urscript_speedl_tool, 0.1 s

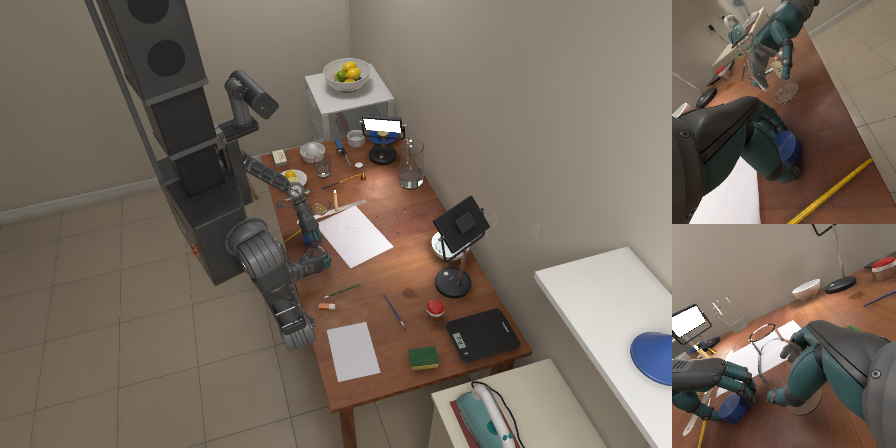R -184 1577 1360, 6 50 86, 100 -4 -4, 56, tips 16 10 124, 22 80 125, 5 83 125, -11 84 121. L -222 1622 1488, 0 100 0, -53 0 85, 59, tips 15 -10 125, 21 -85 126, 4 -83 125, -12 -80 122. Base. Camera 2388, -5 72 69, 100 7 0

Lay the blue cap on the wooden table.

speedl(in_tool([0.000, 0.000, 0.000, 0.00, 0.00, 0.00]), a=5) # right
rq_move(144) # right
set_thumb([-0.011, -0.109, 0.090]) # right
set_index([0.005, 0.071, 0.032]) # right
set_middle([-0.003, 0.044, 0.012]) # right
set_ring([0.000, 0.022, 0.008]) # right
speedl(in_tool([0.004, 0.003, -0.009, 0.00, 0.00, 0.00]), a=5) # left
rq_move(85) # left
set_thumb([-0.001, 0.035, 0.000]) # left
set_index([0.001, -0.038, 0.001]) # left
set_middle([0.000, -0.041, 0.000]) # left
set_ring([0.000, -0.046, 0.001]) # left
set_base([0.000, 0.000, 0.00])
